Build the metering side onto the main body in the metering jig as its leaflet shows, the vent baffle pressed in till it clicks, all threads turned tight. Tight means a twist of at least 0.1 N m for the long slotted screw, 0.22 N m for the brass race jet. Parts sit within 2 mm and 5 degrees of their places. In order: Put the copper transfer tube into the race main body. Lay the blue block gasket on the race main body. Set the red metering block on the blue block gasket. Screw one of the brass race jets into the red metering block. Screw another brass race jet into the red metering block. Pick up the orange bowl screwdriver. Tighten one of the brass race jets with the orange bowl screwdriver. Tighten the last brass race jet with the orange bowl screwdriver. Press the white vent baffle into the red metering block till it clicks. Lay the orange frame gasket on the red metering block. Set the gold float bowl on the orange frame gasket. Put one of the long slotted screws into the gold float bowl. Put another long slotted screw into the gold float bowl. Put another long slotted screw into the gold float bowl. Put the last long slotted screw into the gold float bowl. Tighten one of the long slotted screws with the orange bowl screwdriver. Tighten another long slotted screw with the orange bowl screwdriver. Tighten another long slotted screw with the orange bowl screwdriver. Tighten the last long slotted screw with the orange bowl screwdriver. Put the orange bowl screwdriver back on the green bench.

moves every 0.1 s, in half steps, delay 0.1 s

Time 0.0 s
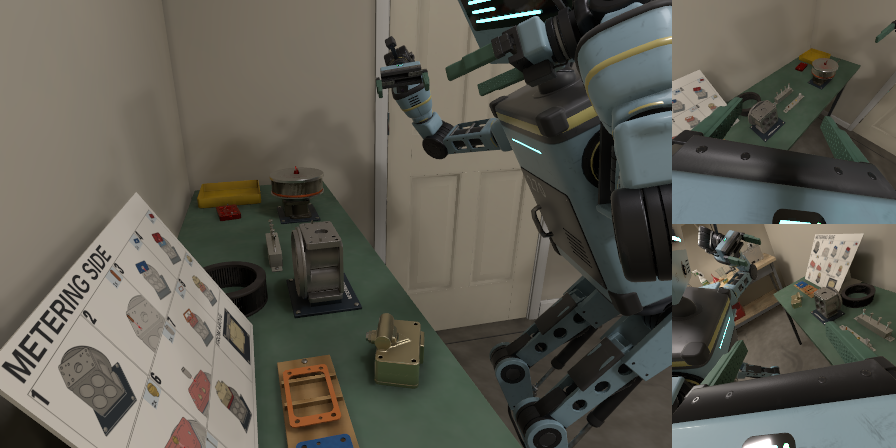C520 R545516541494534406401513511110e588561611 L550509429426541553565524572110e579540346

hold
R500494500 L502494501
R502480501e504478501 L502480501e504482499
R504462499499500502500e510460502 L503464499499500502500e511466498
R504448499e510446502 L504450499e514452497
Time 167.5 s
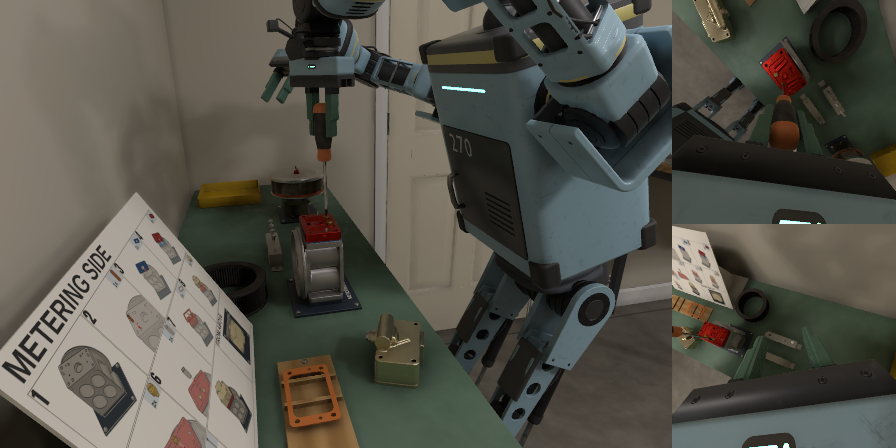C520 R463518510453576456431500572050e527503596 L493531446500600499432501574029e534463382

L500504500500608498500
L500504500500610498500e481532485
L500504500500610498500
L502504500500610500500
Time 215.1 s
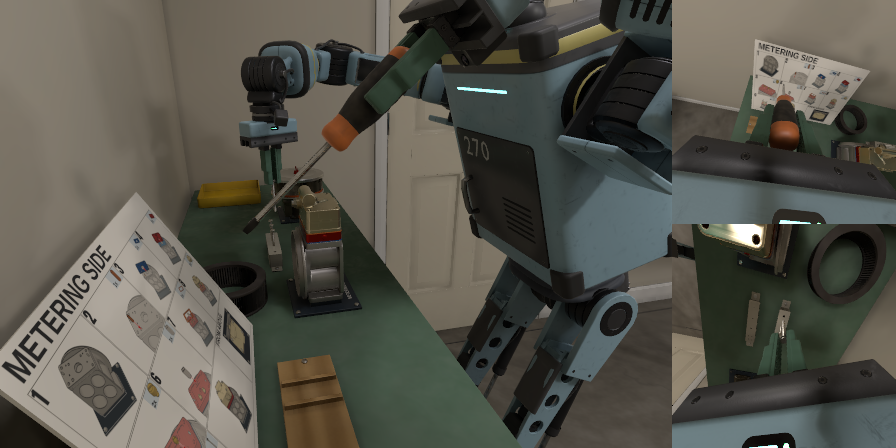C520 R466553470500600500421500439010e498497541 L505509346429569485480500598029e599504311

R523406454500514500500
R530414444500516500500e505448452
R533422436500518500500
R537436428500518500500
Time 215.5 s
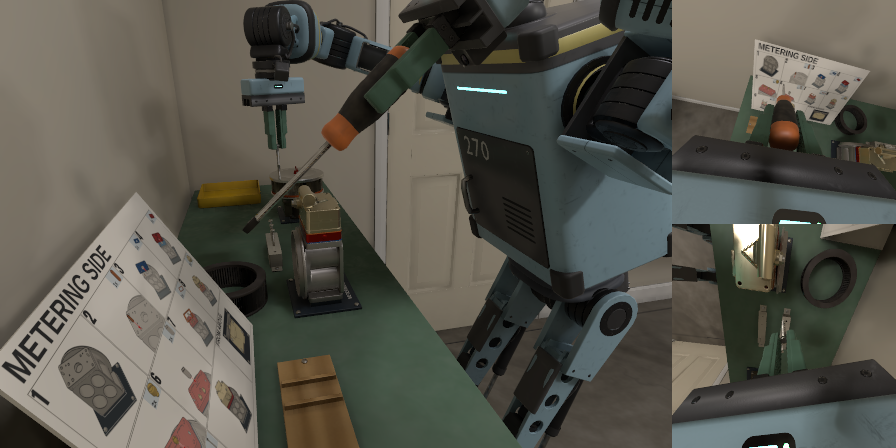C520 R472534458499600500414499449010e499486531 L505509346429569485480500598029e599504311

R542450419500520500500
R544470413500524500500
R546492409500526500500
R544520415500526500500e507492426
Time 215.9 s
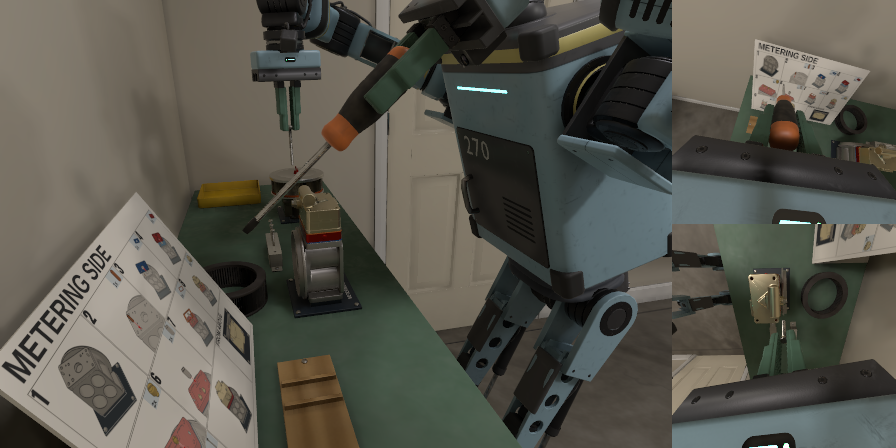C520 R482527440500600501406500465010e500481515 L505509346429569485480500598029e599504311

R537546428500528500500
R525556454500522500500
R512548479498510500500
R502534496
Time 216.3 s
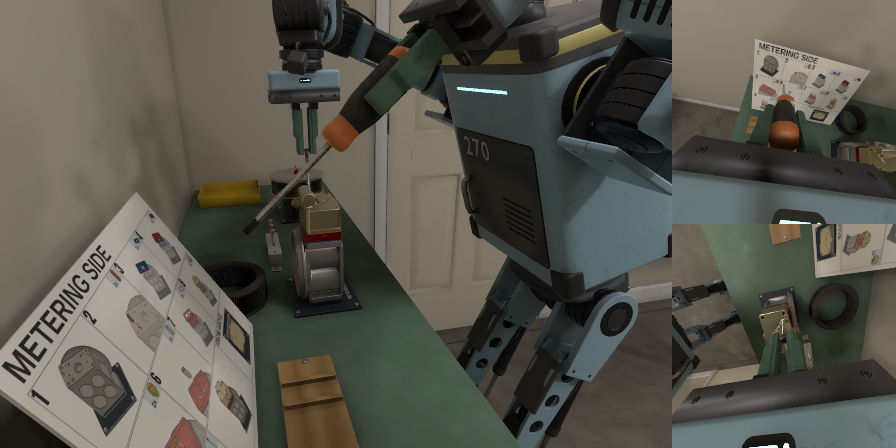C520 R488537429500600501402500479010e500483505 L505509346429569485480500598029e599504311

R500520502
R500512500
hold
hold
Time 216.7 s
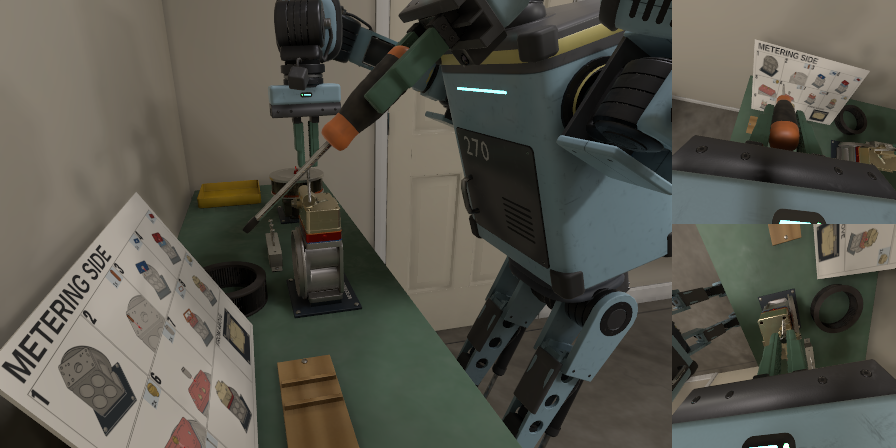C520 R488540429500600500402500479010e499485506 L505509346429569485480500598029e599504311

hold
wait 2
R500502500504500500500
R500506500508500501500
R500508500512500499500
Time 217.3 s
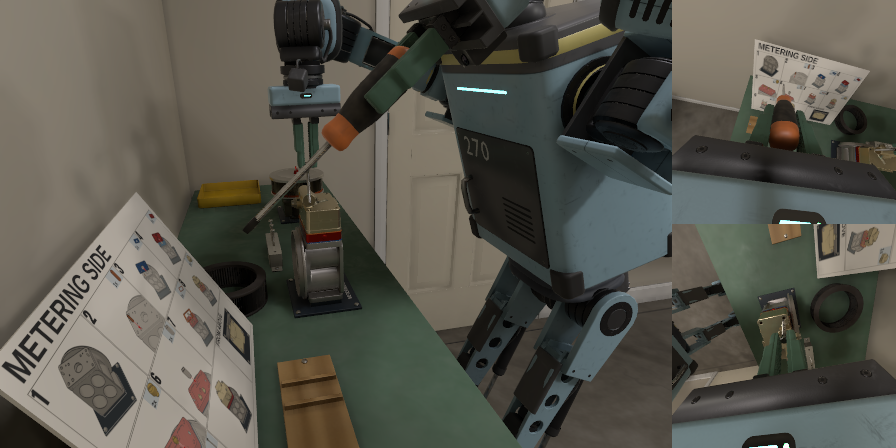C520 R488541429500600503402500479010e500485504 L505509346429569485480500598029e599504311

R500510500512500499500
R500510500508500499500
R498510500504500500500
R500510500502500500500
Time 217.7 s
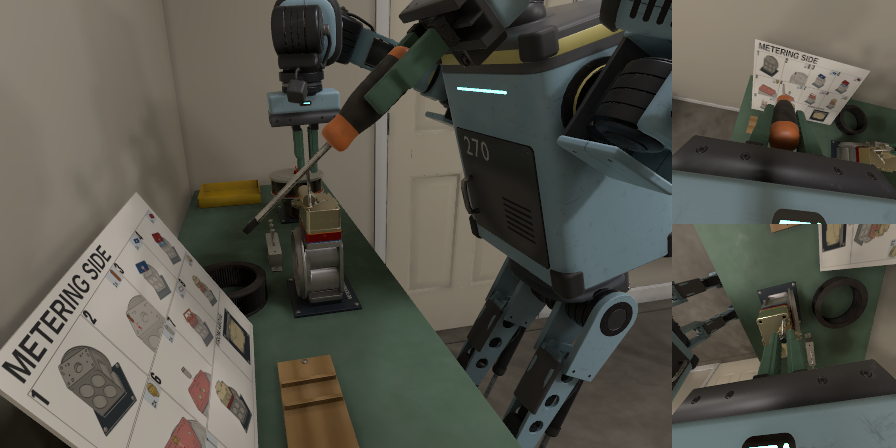C520 R487543429500600509402502479010e500486500 L505509346429569485480500598029e599504311

R500512500
R500512500
R500500500
hold
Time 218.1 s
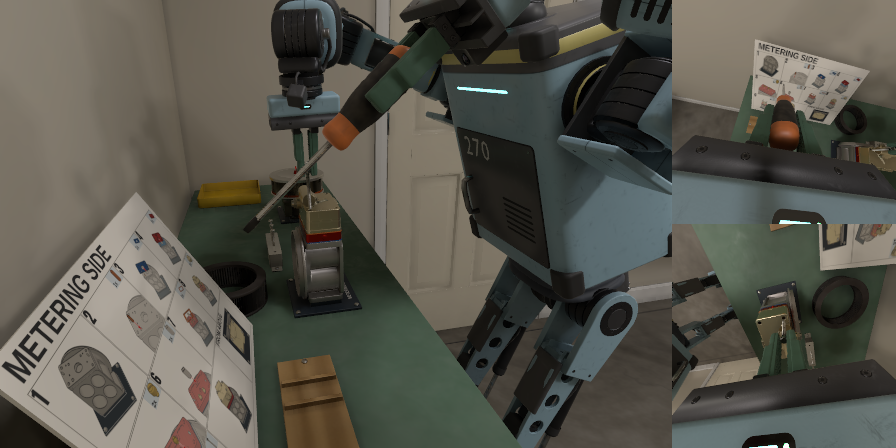C520 R487544429500600510402502479010e500486500 L505509346429569485480500598029e599504311

hold
hold
hold
hold
R500496500498500500500
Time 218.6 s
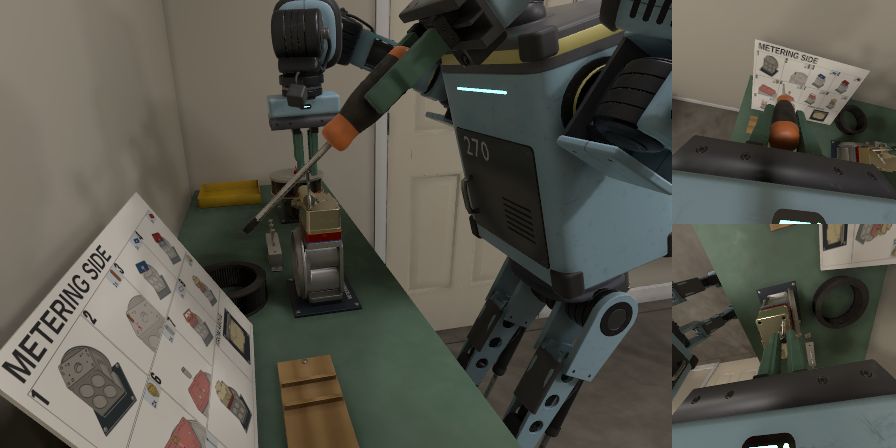C520 R487544429500600510402502479010e500486500 L505509346429569485480500598029e599504311

R500492500496500500500
R500492500490500501500
R500496498484500503500
hold
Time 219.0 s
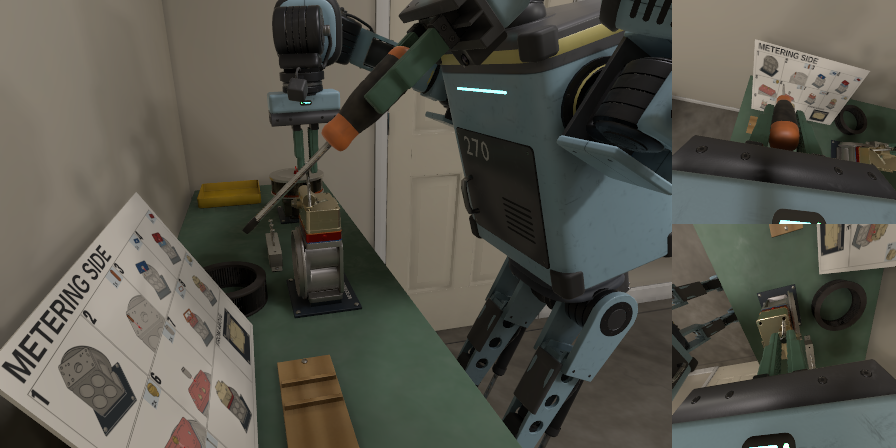C520 R488543428499600502402500479010e499486504 L505509346429569485480500598029e599504311

R500500500496500500500
hold
hold
hold
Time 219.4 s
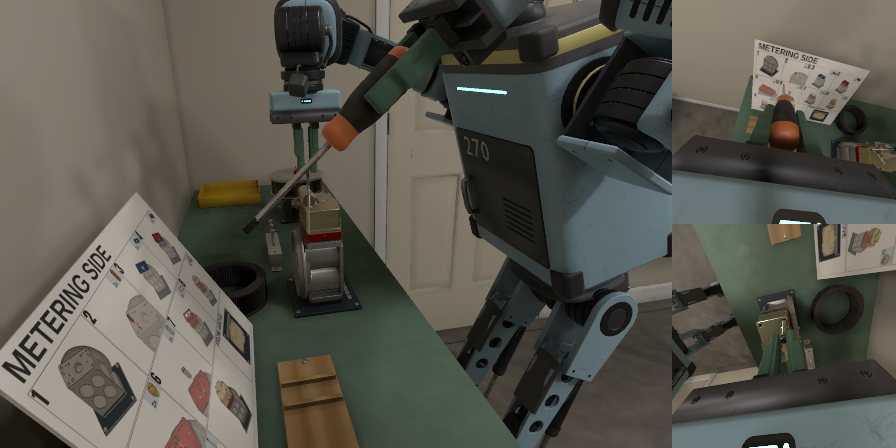C520 R487543428499600501402500479010e499486505 L505509346429569485480500598029e599504311

R500504500500500502500
R500510500
R500512500
R500512500
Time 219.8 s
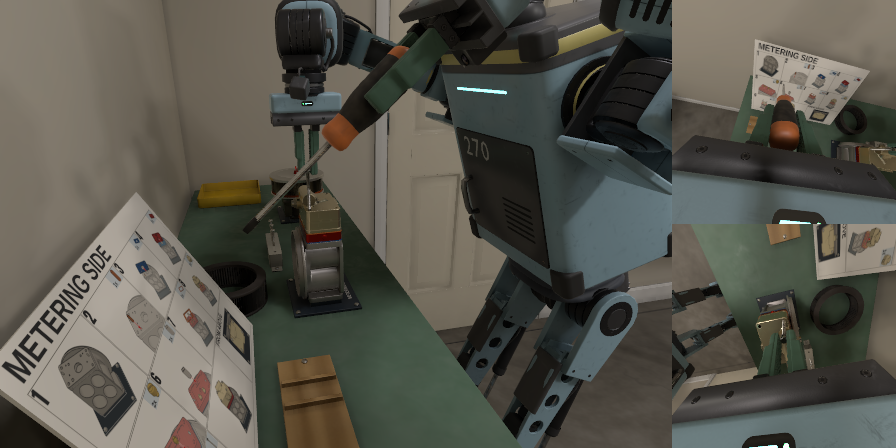C520 R488544428499600500402499479010e499486505 L505509346429569485480500598029e599504311

R500512500
R500512500
R500510500
R500510500
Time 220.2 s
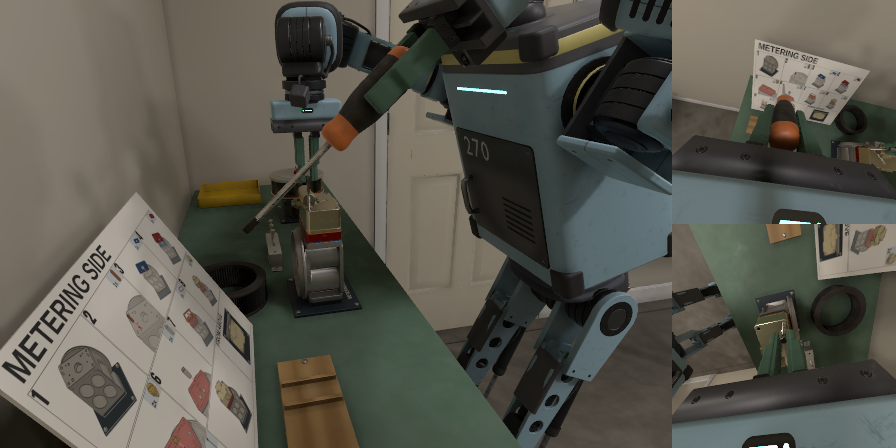C520 R488547428499600501402499479010e498488505 L505509346429569485480500598029e599504311

R500510500
R500510500
R500510500
R500512500
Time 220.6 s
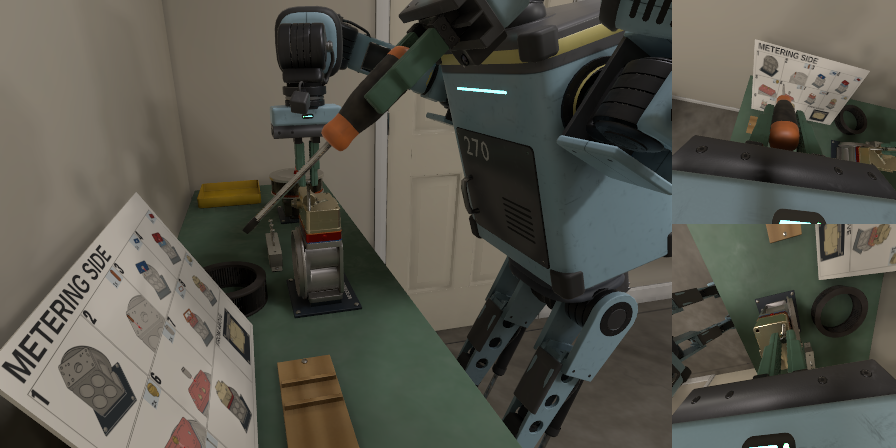C520 R487549428499600500402499479010e498489505 L505509346429569485480500598029e599504311

R500512500
R500512500
R500510500
R500510500
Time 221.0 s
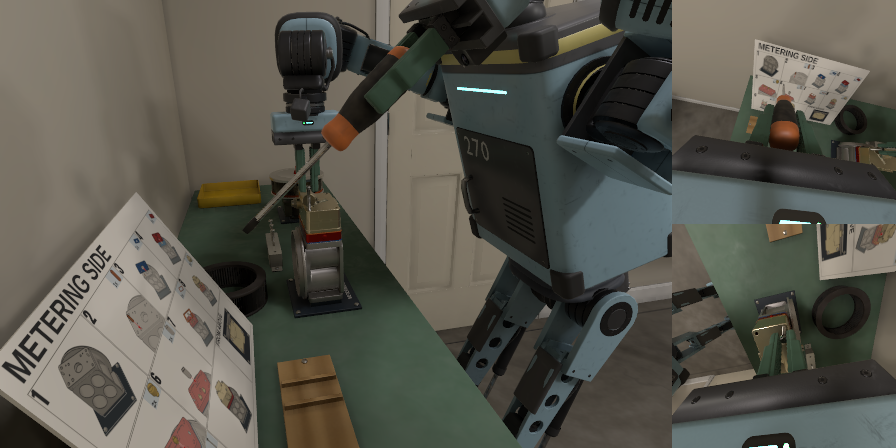C520 R488551428499600500402499479010e498490505 L505509346429569485480500598029e599504311

R500510500
R498512502
R498512500
R500510500
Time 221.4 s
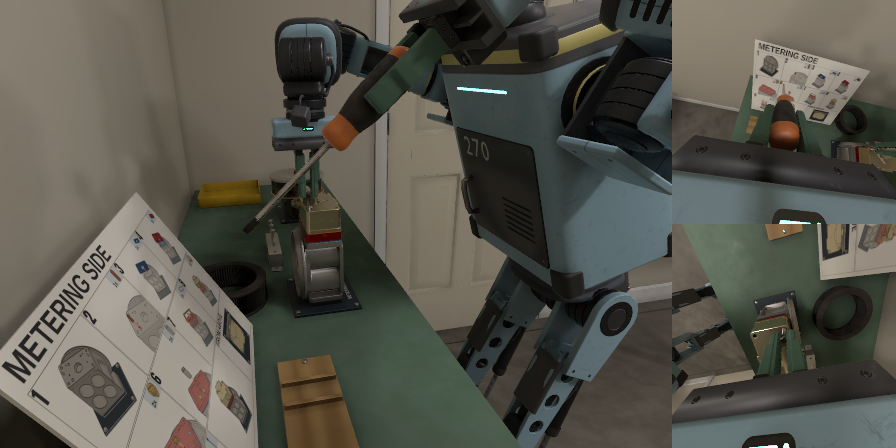C520 R487554428499600500402499479010e497491505 L505509346429569485480500598029e599504311

R500510500
R500512500
R500512500
R500510500
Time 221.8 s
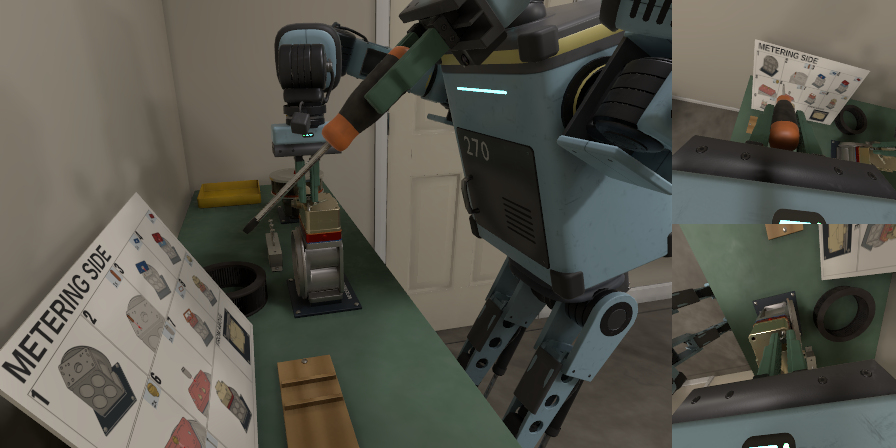C520 R487556428499600500402499479010e497492505 L505509346429569485480500598029e599504311

R500510500
R500512500
R500512500
R500510500
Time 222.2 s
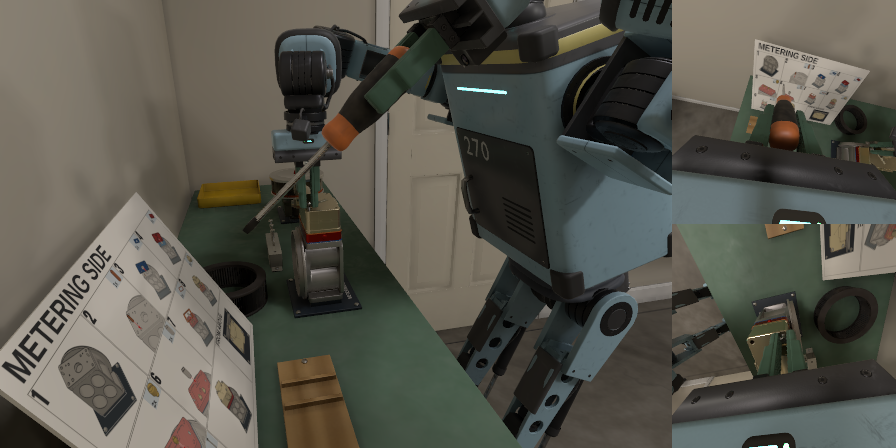C520 R487559428499600500402499479010e497494505 L505509346429569485480500598029e599504311

R500510500
R500510500
R498508500
R500500500500500500500
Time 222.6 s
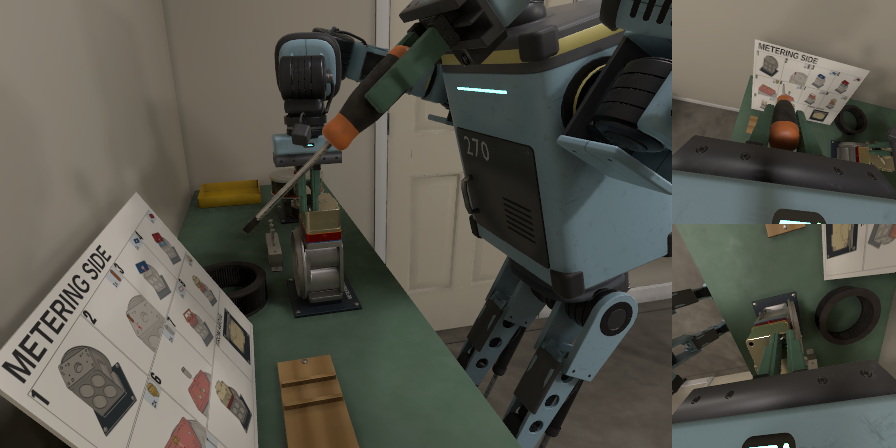C520 R487560428499600500402499479010e496494505 L505509346429569485480500598029e599504311

hold
hold
hold
hold
hold
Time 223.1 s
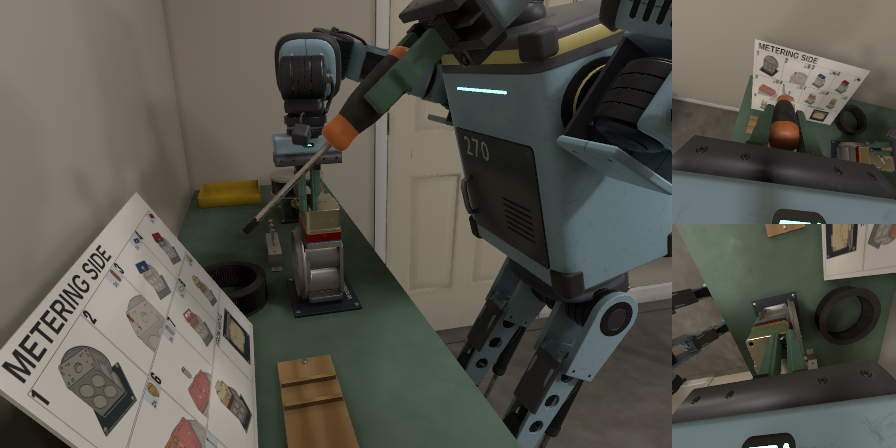C520 R487560428499600500402499479010e496494505 L505509346429569485480500598029e599504311

hold
R500500500500500500510
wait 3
R500498500
R500484500
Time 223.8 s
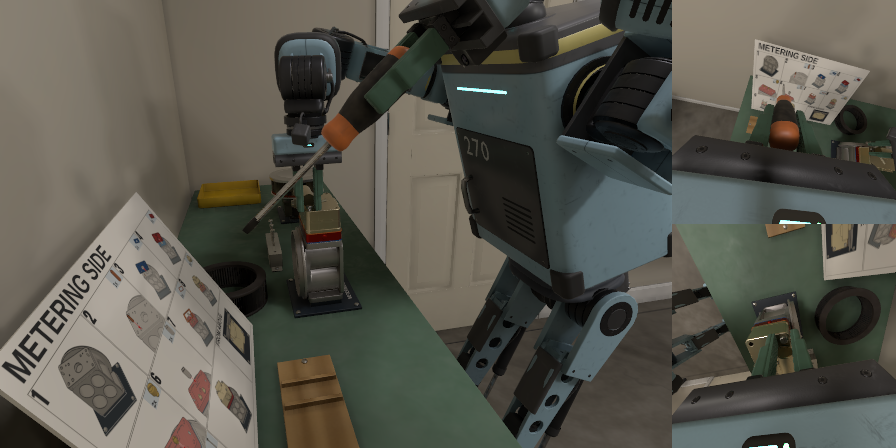C520 R487560428499600500402499479020e496494505 L505509346429569485480500598029e599504311

R500468500
R500454500
R496446506500498502503
R484442535500488500500
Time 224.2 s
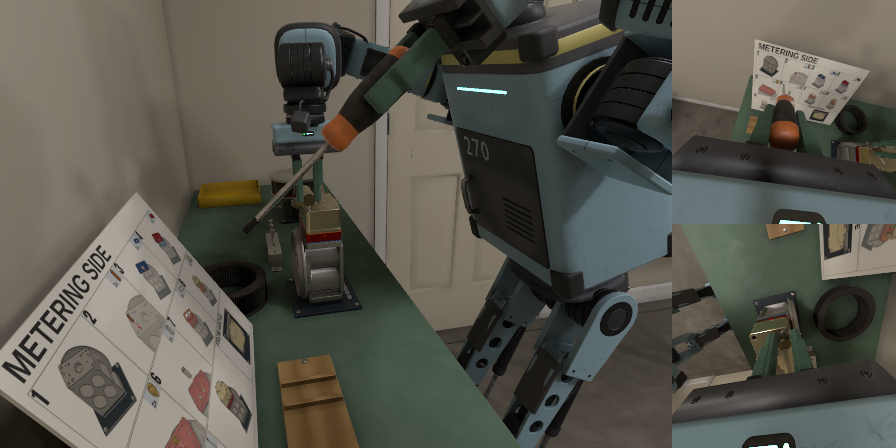C520 R487552429499600500402499479020e498490506 L505509346429569485480500598029e599504311

R469446566500478500500
R462462586500476500500
R459480591500478498500
R457498593500480498500
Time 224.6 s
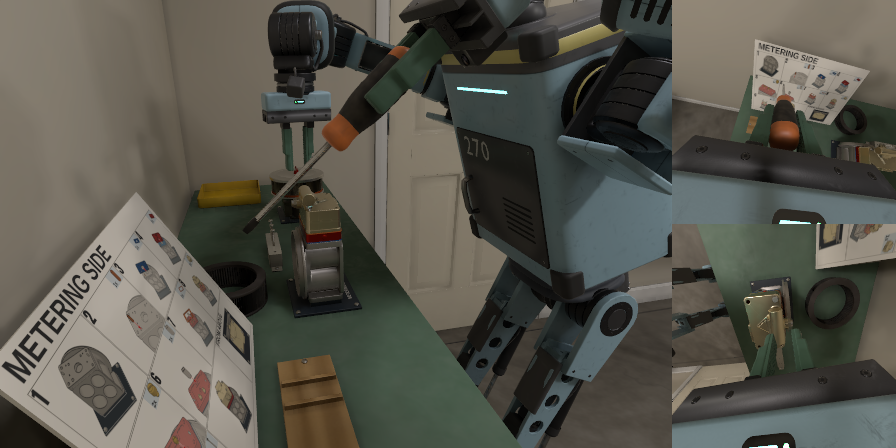C520 R481542443498600500407499464023e497488521 L505509346429569486480500598029e599504311

R457512593500480500500e504512581
R458526591502480500500e507516575
R460538585502482500500e507524569
R464554580500484498500
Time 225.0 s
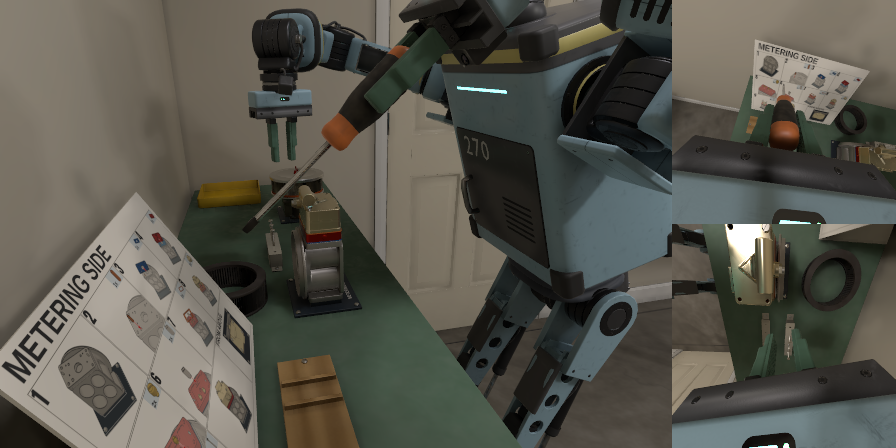C520 R472545463499600500413499451023e499492538 L505509346429569485480500598029e599504311

R467562574500484500500
R469574566502486500500
R474582558502486500500
R479588549500486500500
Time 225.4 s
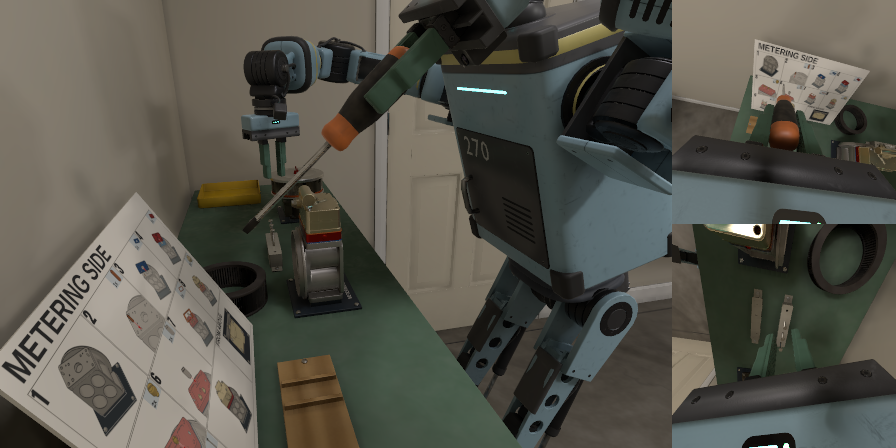C520 R465560478500600500419500441023e500501548 L505509346429569485480500598029e599504311

R481590541500488500500e503538520
R486582531500490500500
R490568523500490500500
R493548516
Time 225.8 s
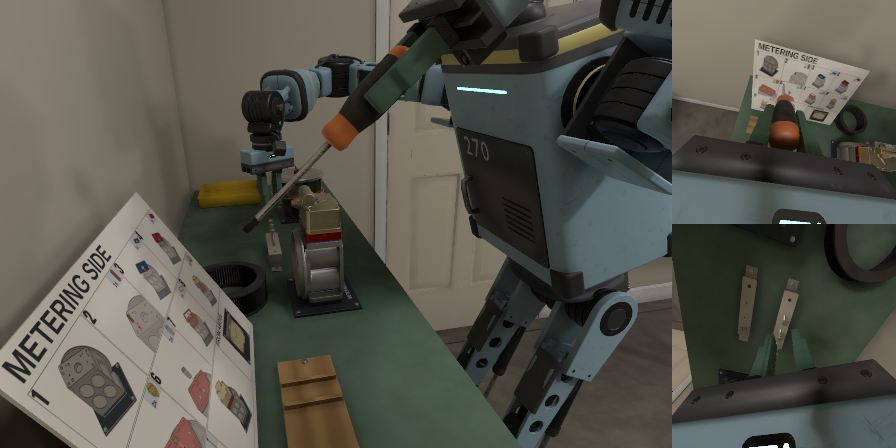C520 R461578486500600500425500434023e500509552 L505509346429569485480500598029e599504311

R495530510500496502500
hold
R500504502500500500500
R500500500
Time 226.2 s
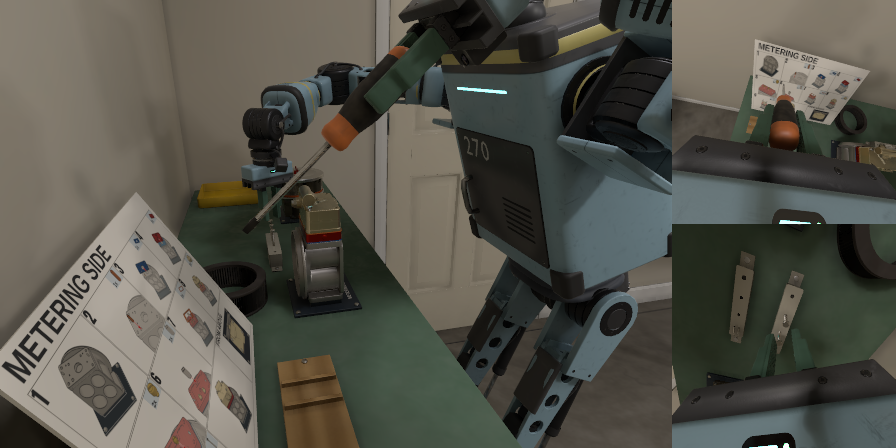C520 R460584488500600500427500432023e501511552 L505509346429569485480500598029e599504311

hold
hold
R500500498
R501510492
R503522486
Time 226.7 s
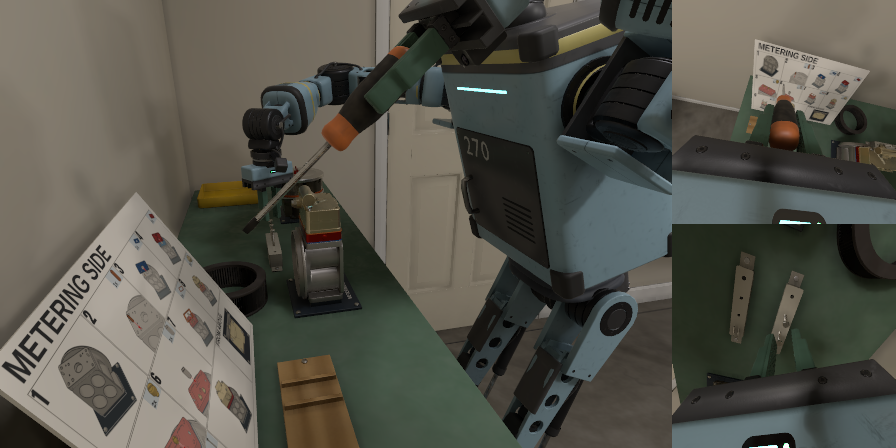C520 R460585487500600500427500432023e500512552 L505509346429569485480500598029e599504311

R503528488
R501526492502500500500
R502522496
R502518498
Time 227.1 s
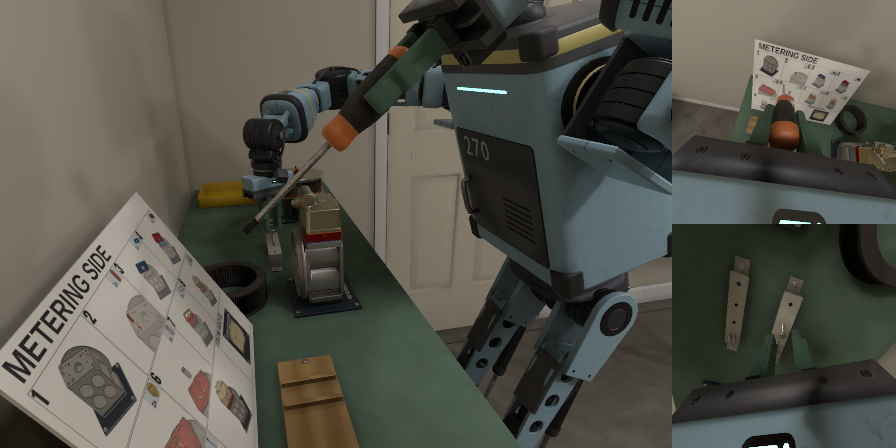C520 R461590485500600501427500432023e499515549 L505509346429569485480500598029e599504311

R500510500
R500506500
hold
hold
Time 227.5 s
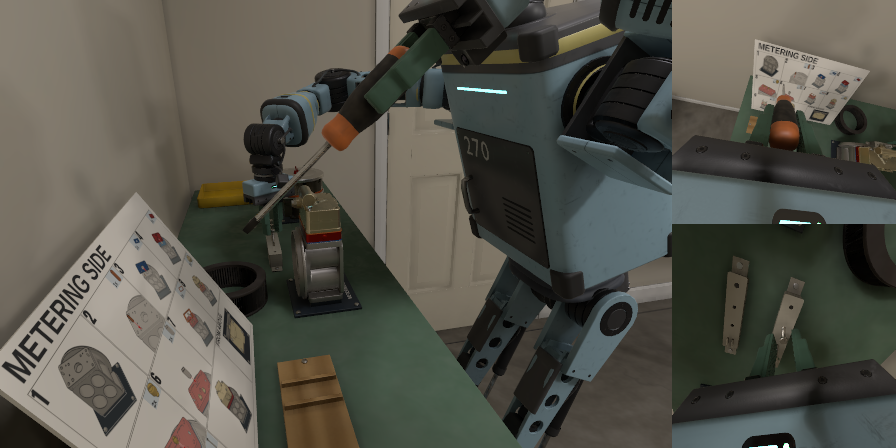C520 R461592485500600501427500432023e499515549 L505509346429569485480500598029e599504311

hold
R500500502500500500477
hold
R500500500
hold
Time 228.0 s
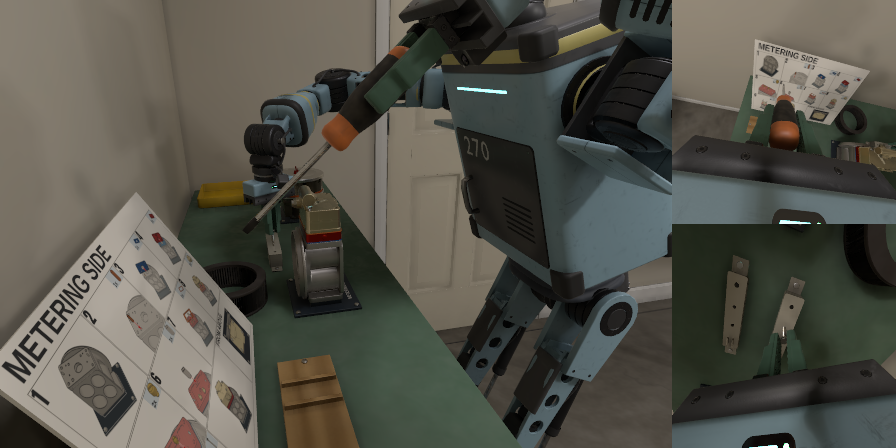C520 R461592485500600501427500432010e499515549 L505509346429569485480500598029e599504311

R500492500
R500476500
R498460500
R500448498
